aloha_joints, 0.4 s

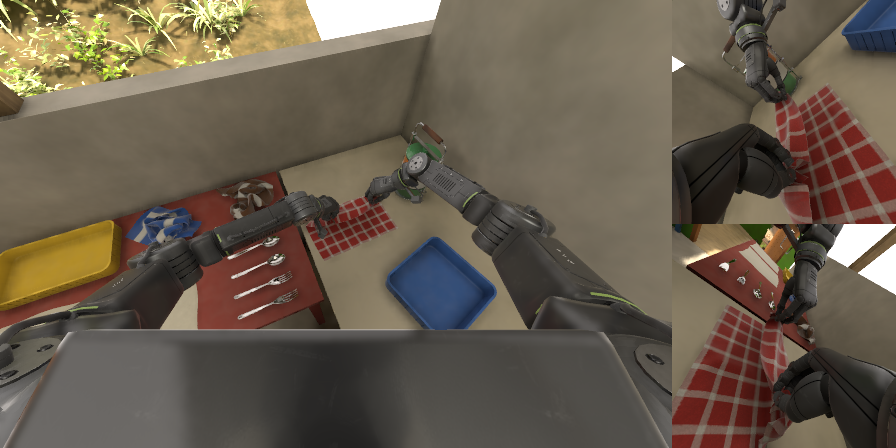R joints 53 25 -69 47 106 -55 -89, 584 -138 902, 11 5 -99, 5 100 6, 0, tips 14 39 101, 19 50 105, 5 48 104, -9 36 47, -18 35 43. L joints 39 26 -70 89 27 -46 18, 514 23 902, 11 6 -99, -70 71 -4, 0, tips 14 -37 102, 20 -49 105, 5 -48 104, -9 -36 47, -18 -35 43. Torso joints 889. Base. Head 0 60. Camera 122 0 1542, 50 0 -87, 0 -100 0
[0.678, 0.453, -1.217, 1.548, 0.476, -0.811, 0.307, 0.00, 0.014, -0.037, 0.102, 0.020, -0.049, 0.105, 0.005, -0.048, 0.104, -0.009, -0.036, 0.047, -0.018, -0.035, 0.043, 0.929, 0.438, -1.210, 0.821, 1.851, -0.964, -1.557, 0.00, 0.014, 0.039, 0.101, 0.019, 0.050, 0.105, 0.005, 0.048, 0.104, -0.009, 0.036, 0.047, -0.018, 0.035, 0.043, 0.889, 0.000, 0.000, 0.000, 0.000, 1.046]

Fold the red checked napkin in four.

[0.651, 0.451, -1.244, 1.561, 0.540, -0.792, 0.274, 0.00, 0.014, -0.050, 0.097, 0.019, -0.038, 0.101, 0.004, -0.040, 0.100, -0.009, -0.035, 0.047, -0.018, -0.034, 0.043, 0.906, 0.466, -1.226, 0.847, 1.840, -1.035, -1.581, 0.00, 0.015, 0.050, 0.096, 0.019, 0.041, 0.101, 0.005, 0.043, 0.101, -0.009, 0.036, 0.046, -0.018, 0.035, 0.043, 0.889, 0.000, 0.000, 0.000, 0.002, 1.046]
